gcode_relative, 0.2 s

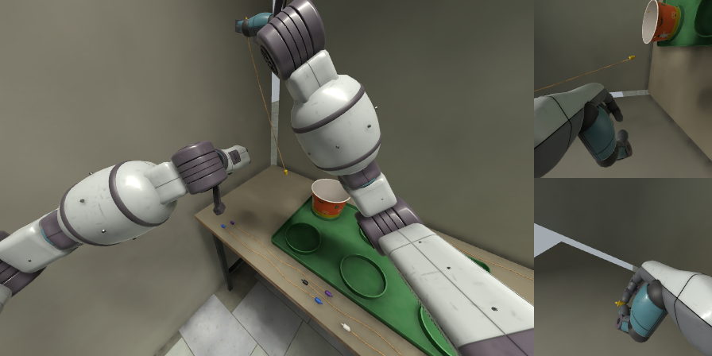R 810 56 1462, 64 76 14, 77 -62 -12, 0, tips 24 44 133, 28 68 135, 9 56 78. L 735 140 1107, 69 49 -53, -63 77 -11, 10, tips 24 -37 133, 26 -80 135, 9 -55 93. Base. Head 0 35. Camera 223 1 1411, 82 0 -57, 0 -100 0

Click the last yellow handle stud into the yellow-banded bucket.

T1 G91 G1 X-18.4 Y38.2 Z33.1 A2.8 B-2.6 C-0.2 S0.4
T2 G91 G1 X-1.7 Y-5.6 Z0.3 A2.4 B-3.7 C-1.8 S10.0
